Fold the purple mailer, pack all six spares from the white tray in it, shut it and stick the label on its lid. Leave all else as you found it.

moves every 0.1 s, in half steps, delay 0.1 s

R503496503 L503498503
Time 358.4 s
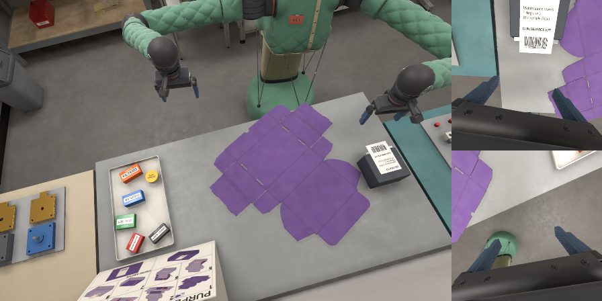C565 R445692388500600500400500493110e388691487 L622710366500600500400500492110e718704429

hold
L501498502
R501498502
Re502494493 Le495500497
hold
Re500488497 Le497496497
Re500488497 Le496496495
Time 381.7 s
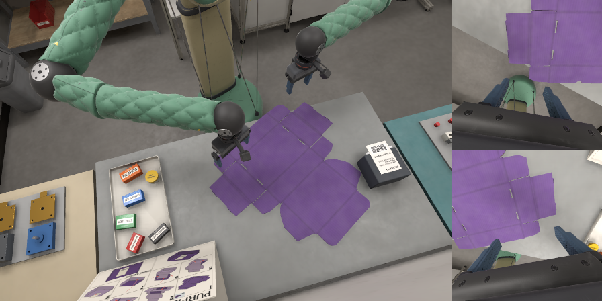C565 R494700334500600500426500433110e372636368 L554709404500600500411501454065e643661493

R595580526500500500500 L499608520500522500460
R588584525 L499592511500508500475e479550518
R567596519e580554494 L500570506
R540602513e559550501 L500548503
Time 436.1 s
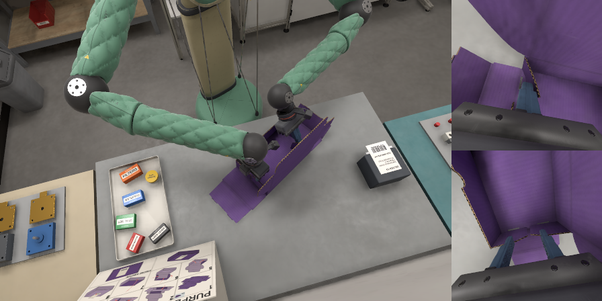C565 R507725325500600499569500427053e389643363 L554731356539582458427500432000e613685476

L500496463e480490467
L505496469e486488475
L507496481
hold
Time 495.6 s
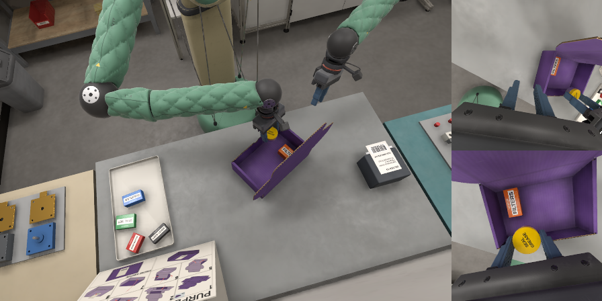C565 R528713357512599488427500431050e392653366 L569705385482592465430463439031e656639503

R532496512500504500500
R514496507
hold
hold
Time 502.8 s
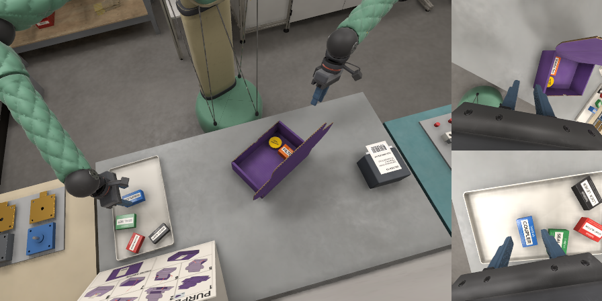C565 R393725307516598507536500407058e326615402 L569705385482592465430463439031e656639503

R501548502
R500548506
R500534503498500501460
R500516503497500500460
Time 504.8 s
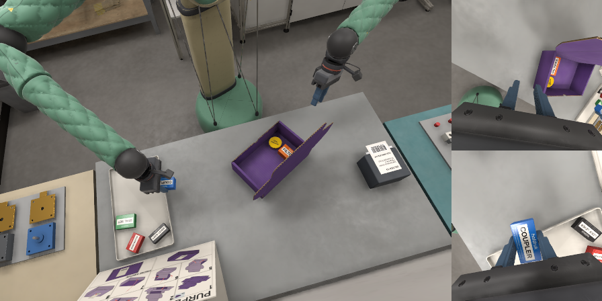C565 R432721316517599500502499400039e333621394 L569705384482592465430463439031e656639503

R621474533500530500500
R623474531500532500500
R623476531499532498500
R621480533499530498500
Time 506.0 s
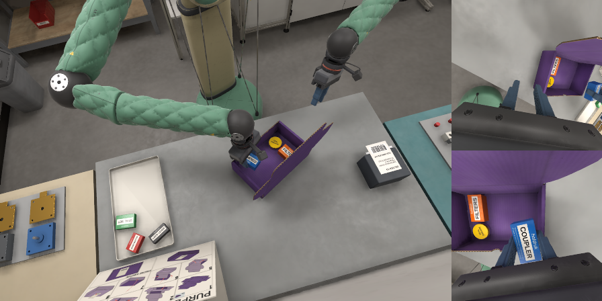C565 R509714333514598489438500421039e378644368 L569705385482592465430463439031e656639503

R589494526499522498500
R562496520499516498500
R536496511500510500500
R517496507
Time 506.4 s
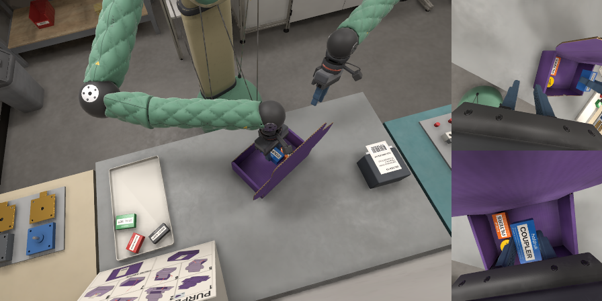C565 R527714338512598487426500432039e395650364 L569705385482592465430463439031e656639503

hold
R500496503
hold
hold
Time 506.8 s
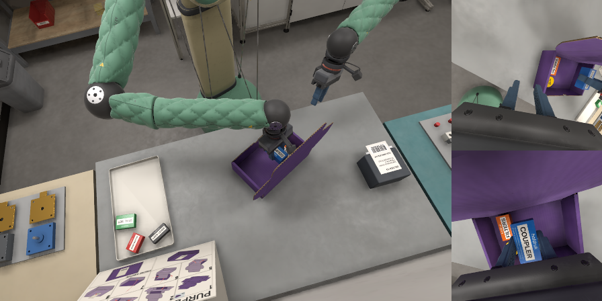C565 R530714338511599487425500434039e398651364 L569705385482592465430463439031e656639503

hold
hold
R505520496
R512548490
R518574484e538532504
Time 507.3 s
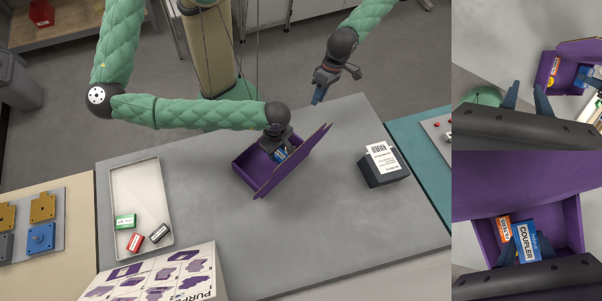C565 R530717337511599487425500434039e399652364 L569705385482592465430463439031e656639503

R518582481e542534506
R512574487e535532507
R507560496
R500544500497500500500
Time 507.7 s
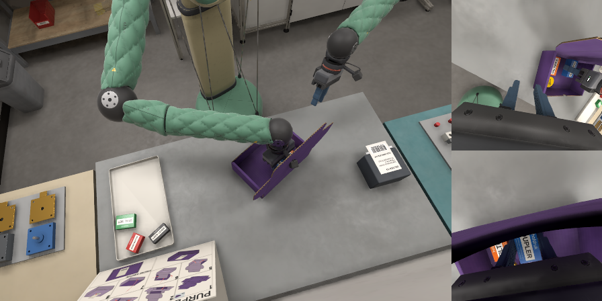C565 R534733334511599488425500434039e404658365 L569705385482592465430463439031e656639503

R498536501497500500514
R498522504500500500511
hold
hold
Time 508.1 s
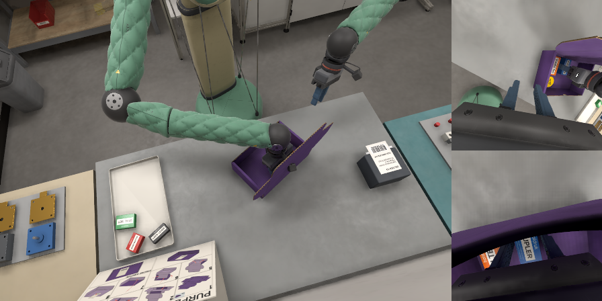C565 R533740334511599487425500434053e405662366 L569705385482592465430463439031e656639503

R501492502
R501472502
R498444504
R492414512
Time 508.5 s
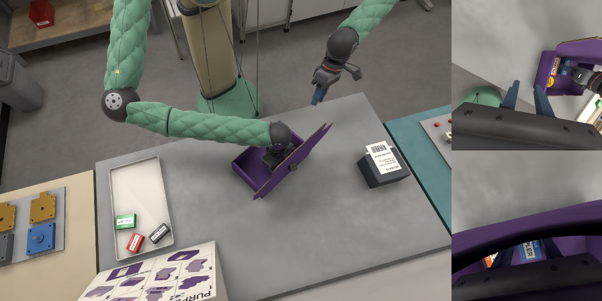C565 R534737334511598487425500434050e405661366 L569705385482592465430463439031e656639503

R479394518500502500507e483460486
R454398508500508500500e462456490
R428418491500514500500e446460499
R405452466500520500500e433470508
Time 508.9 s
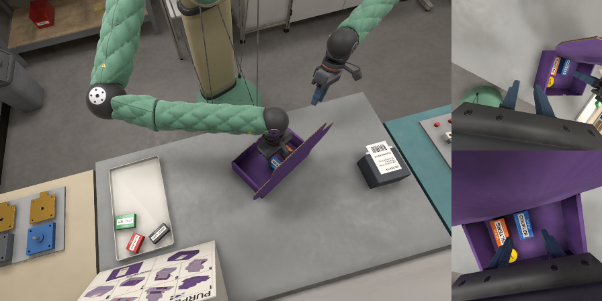C565 R527717335511598486423500437057e398653364 L569705385482592465430463439031e656639503

R394480449500524500500e432476514
R388496438501526502500
R388496438500528500500
R391498441500528500500
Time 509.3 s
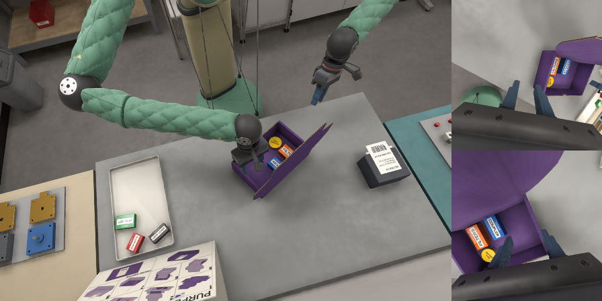C565 R505714324509598485413500451057e381646368 L569705385482592465430463439031e656639503

R389498440500526500500
R389500440498526501500e452478518
R389504440498528501500e456476517
R394506442500526500500
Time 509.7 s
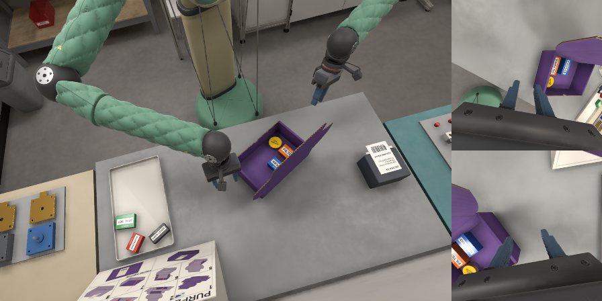C565 R482714312505598483405500469057e366641373 L569705385482592465430463439031e656639503

R389508440500526500500
R391510441500526500500
R388510438498528501500
R394510442498528501500
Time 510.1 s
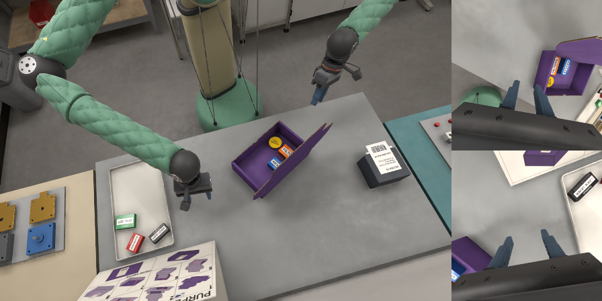C565 R459717299502599483401500487057e356636379 L569705385482592465430463439031e656639503

R389508440500528500500e484490509
R394508442500526500500e488492508
R388508438498526501500e494494502
R394508442498526501500
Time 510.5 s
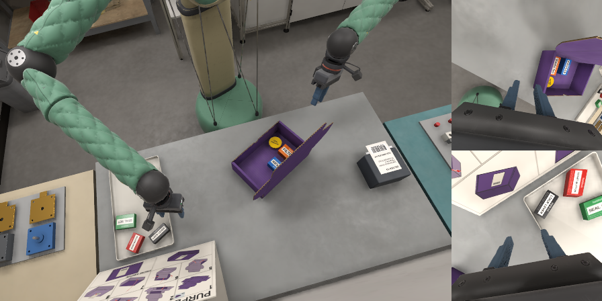C565 R436720286499599483400500507057e349633382 L569705385482592465430463439031e656639503

R389508440498528501500
R395508443500526500500
R403508449500524500500
R423506461497518500500
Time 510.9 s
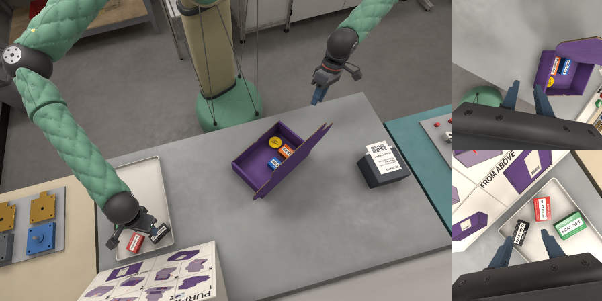C565 R413722273495599484403500526057e347632384 L569705385482592465430463439031e656639503

R444502472497514500500
R464498483498510501500
R478496490
R490496495
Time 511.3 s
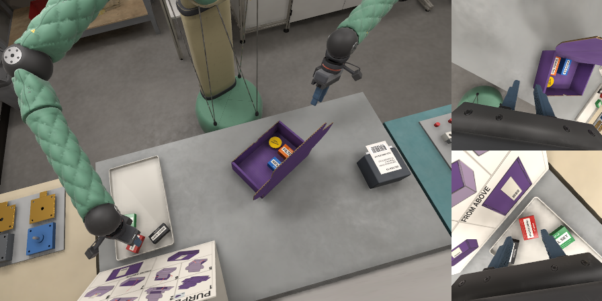C565 R402724267494598484406500535057e347632384 L569705385482592465430463439031e656639503

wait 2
R501496504
hold
R501496504500502500500
hold
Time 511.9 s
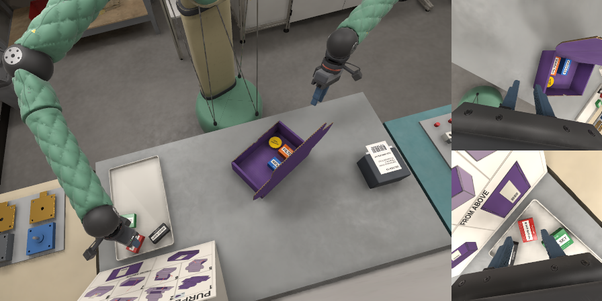C565 R401724267493598484406500535057e347633384 L569705385482592465430463439031e656639503

hold
hold
R498518501500498500500
R498542501
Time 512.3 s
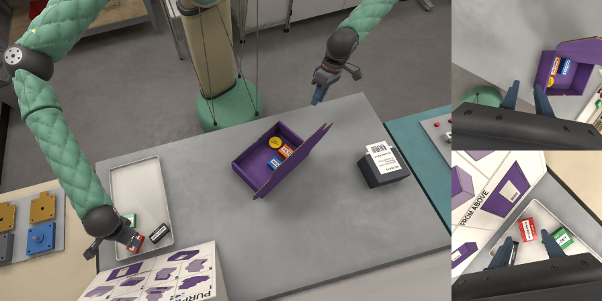C565 R401724267493598484407500536057e347633384 L569705385482592465430463439031e656639503

R497556503499498498500e531528484
R496552501
R498542501
R501536504500500500460
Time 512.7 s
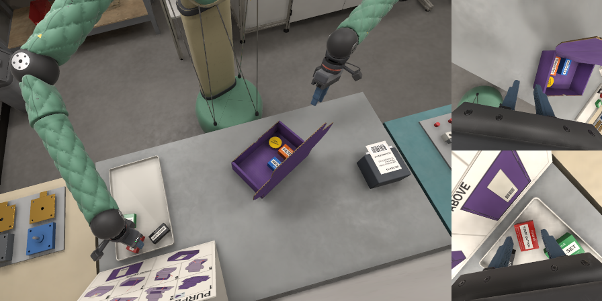C565 R400736266494598483406500535057e349636383 L569705385482592465430463439031e656639503

R503516503500500500460
R500502503500500500460
R500496503500500500460
R500496503498500501490
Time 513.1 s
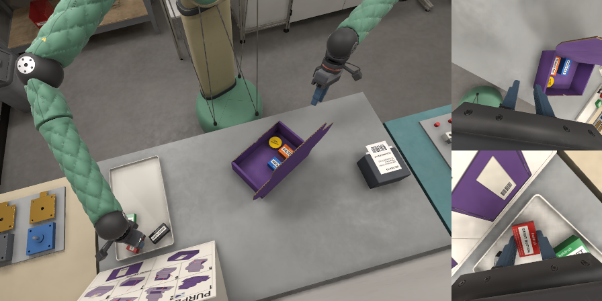C565 R401740266494599484406500535039e351638383 L569705385482592465430463439031e656639503

R500496503498500501490
R500490503500500500490
R500468503
R505444506500498500500
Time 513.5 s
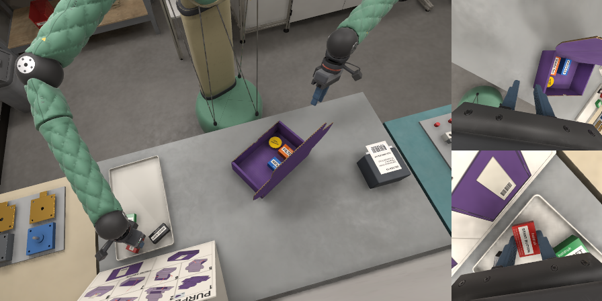C565 R401739266494598484406500535038e351638383 L569705385482592465430463439031e656639503

R531428526500492500500
R563430548500484500500
R589448563500478500500
R604466571500474500500
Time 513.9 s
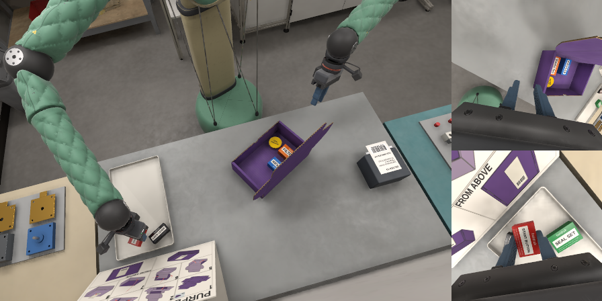C565 R409726272495598483404500527038e347633385 L569705385482592465430463439031e656639504

R610478574500472500500e513506491
R608478576500472500500e518506487
R607478574502472499500e522512486
R608478576502472499500e527514482
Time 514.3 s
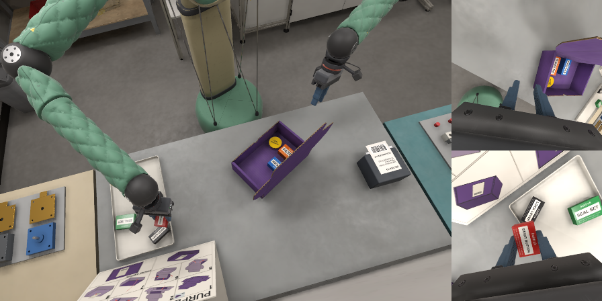C565 R431722287498598482400500508038e346632385 L569705385482592465430463439031e656639503

R609476577500472500500
R609476580500472500500
R608478578500472500500
R605478575501472502500
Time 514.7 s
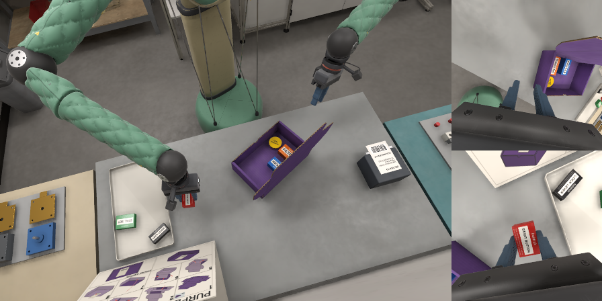C565 R454718303502598482401500488038e349633382 L569705385482592465430463439031e656639503

R608478576502472499500e553526470
R608478576502472499500e557524469
R608482576500472500500e565530468
R605488575500472500500e566532469
